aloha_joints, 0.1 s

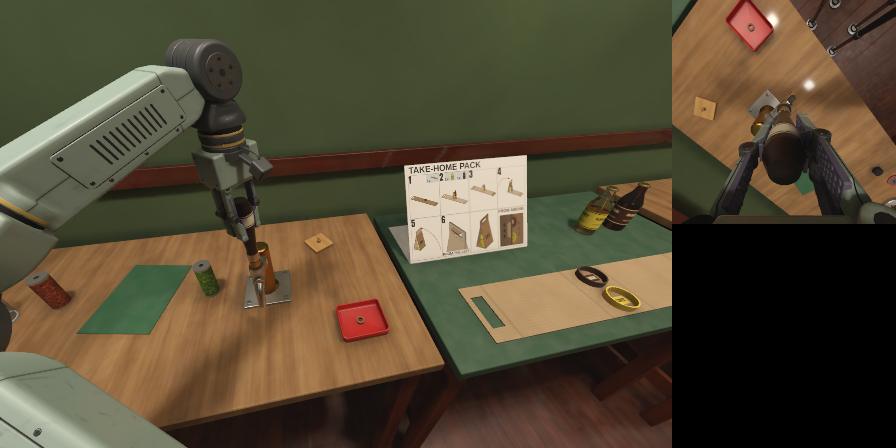R joints -63 111 63 99 63 111 88, 655 61 1077, 0 0 -100, -72 70 0, 32. Torso joints 618. Base. Camera 241 -19 1363, 78 -18 -60, -22 -98 0
[-1.099, 1.941, 1.108, 1.734, 1.098, 1.930, 1.533, 0.27, 0.618, 0.000, 0.000, 0.000]

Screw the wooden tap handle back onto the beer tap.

[-1.096, 1.943, 1.106, 1.733, 1.097, 1.933, 2.011, 0.00, 0.617, 0.000, 0.000, 0.000]
